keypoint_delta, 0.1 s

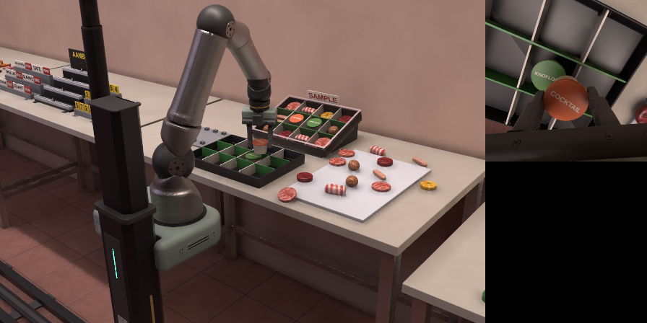R 41 670 1730, 0 100 0, 98 0 -21, 54. Base. Camera 762, -1 39 92, 100 3 0

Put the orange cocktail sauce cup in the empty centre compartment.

R458501534504500490498500511
